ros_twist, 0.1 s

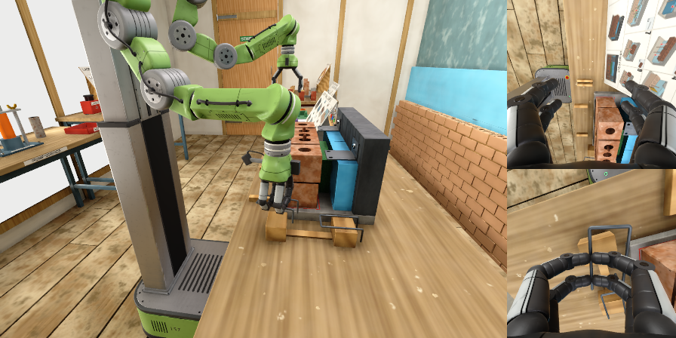R 424 -300 828, -1 0 -100, 25 97 0, 0, tips 18 -8 130, 18 7 131, -18 7 130, -18 -8 130. L 415 375 1047, 0 0 -100, 100 -1 0, 98, tips 18 57 146, 18 -57 146, -18 -56 147, -18 57 146. Base. Camera 464 -826 1167, -17 90 -40, 99 17 -3

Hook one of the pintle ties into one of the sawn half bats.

right_twist: {linear: {x: 0.008, y: -0.006, z: 0.080}, angular: {x: 0.00, y: 0.00, z: 0.00}}
right_gripper: {position: 0.000}
right_thumb: {thumb_x: 0.000, thumb_y: 0.000, thumb_z: 0.000}
right_index: {index_x: 0.000, index_y: -0.015, index_z: -0.005}
right_middle: {middle_x: 0.000, middle_y: 0.000, middle_z: 0.000}
right_ring: {ring_x: 0.000, ring_y: 0.015, ring_z: -0.006}
left_twist: {linear: {x: 0.000, y: 0.000, z: 0.000}, angular: {x: 0.00, y: 0.00, z: 0.00}}
left_gripper: {position: 0.098}
left_thumb: {thumb_x: 0.000, thumb_y: 0.000, thumb_z: 0.000}
left_index: {index_x: 0.000, index_y: 0.000, index_z: 0.000}
left_middle: {middle_x: 0.000, middle_y: 0.000, middle_z: 0.000}
left_ring: {ring_x: 0.000, ring_y: 0.000, ring_z: 0.000}
cmd_vel: {linear: {x: 0.000, y: 0.000}, angular: {z: 0.00}}
